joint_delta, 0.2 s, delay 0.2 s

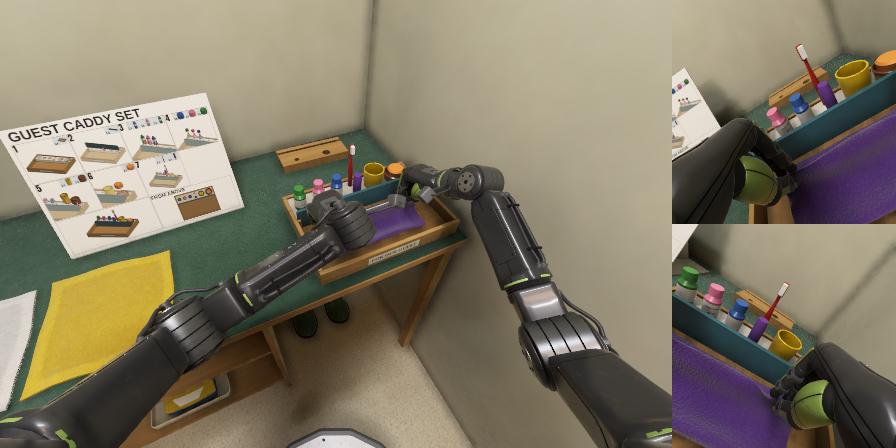R joints 40 19 -19 72 48 -56 -16, 655 -168 78, 19 23 -95, 87 41 28, 0, tips 14 37 125, 23 50 126, 3 50 125, -12 47 122, -27 49 109. L joints 44 3 -58 84 -11 -90 80, 579 1 77, 29 -1 -96, -87 -42 -25, 1, tips 15 -36 125, 21 -51 126, 5 -52 126, -13 -47 122, -28 -49 110. Torso joints 434. Base. Head 0 48. Camera 103 -1 601, 67 0 -75, 0 -100 0

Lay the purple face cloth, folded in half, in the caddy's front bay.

R509487495461503524480500t504522492i497487495m501495497r500501500l500501500 L497501502474497528505499t502477491i498514495m500506496r500500500l500500500 B500500500
